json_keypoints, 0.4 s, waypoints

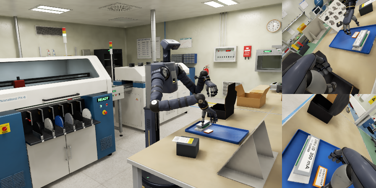R 480 -301 925, -1 -1 -100, 49 87 -1, 85, tips 15 -4 125, 21 96 126, 4 96 125, -13 97 122, -27 97 106. L 428 82 1049, 10 -9 -99, -70 70 -14, 30, tips 15 -24 124, 21 -69 125, 4 -70 125, -12 -69 122, -28 -72 109. Base. Camera 756 -1790 1428, -47 86 -19, 88 48 -3
{"right": {"points": [481.0, -299.7, 1045.0, 454.5, -346.7, 925.6, 506.1, -255.2, 924.4], "thumb": [14.7, -3.7, 124.6], "index": [20.7, 96.4, 125.7], "middle": [3.7, 96.4, 125.0], "ring": [-12.5, 97.5, 121.9], "little": [-27.3, 97.2, 106.0]}, "left": {"points": [416.4, 93.5, 1168.1, 410.4, 99.7, 1045.8, 445.7, 64.6, 1052.6], "thumb": [15.2, -24.2, 124.4], "index": [20.8, -69.0, 125.0], "middle": [4.0, -69.9, 125.5], "ring": [-12.0, -69.4, 121.6], "little": [-27.6, -71.9, 109.3]}, "base": [0.0, 0.0, 0.000]}

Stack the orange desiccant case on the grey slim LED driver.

{"right": {"points": [487.1, -304.9, 1045.6, 468.3, -355.2, 926.1, 505.1, -256.6, 925.1], "thumb": [14.8, -3.8, 124.6], "index": [20.7, 96.6, 125.7], "middle": [3.7, 96.5, 125.0], "ring": [-12.5, 97.7, 121.9], "little": [-27.3, 96.7, 106.1]}, "left": {"points": [416.6, 93.7, 1168.0, 410.6, 99.8, 1045.7, 445.6, 65.0, 1052.4], "thumb": [15.1, -24.2, 124.4], "index": [20.8, -69.4, 125.4], "ring": [-12.0, -69.7, 120.8], "little": [-27.8, -72.0, 109.4]}}
